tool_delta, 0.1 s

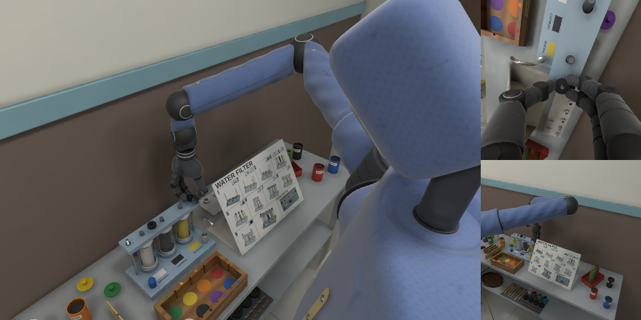R -166 761 833, 1 100 0, -89 0 46, 16, tips 0 -20 177, 15 18 178, -15 19 177. Base. Camera 1822, 1 58 81, 100 -2 0

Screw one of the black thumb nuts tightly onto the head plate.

R501501500499500538485t500507498i500495499m500495499 B500500500
